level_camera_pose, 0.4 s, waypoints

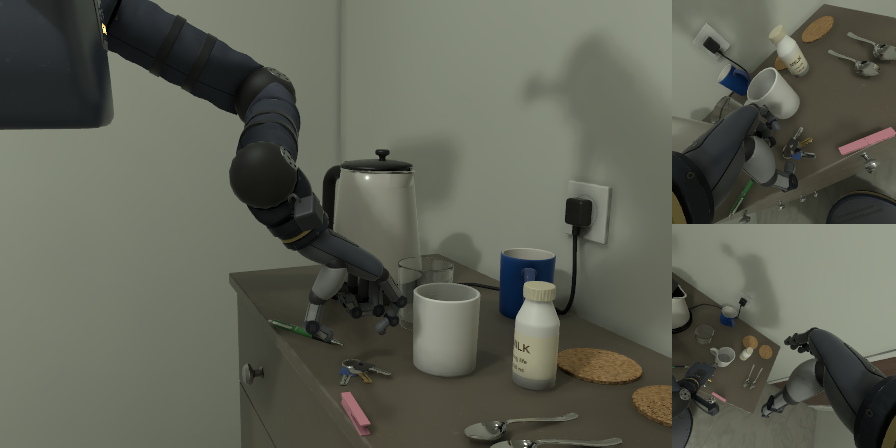R 61 -184 621, 0 100 0, 93 0 36, 96, tips 15 -12 123, 21 106 124, 4 106 125, -13 107 122, -28 104 102. L 23 279 726, 0 100 0, -93 0 -36, 35, tips 15 -12 111, 15 -81 112, 6 -43 74, -10 -40 66, -21 -39 60. Camera 1277, 0 19 98, 100 0 0
R515454405500600500593500536096t500500500i500500500m500500500r500500500l500500500 L506570432500600500407500464035t500500500i500500500m500500500r500500500l500500500

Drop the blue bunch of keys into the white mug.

L508580431507600502406507465035m500499500r501500501l501500500
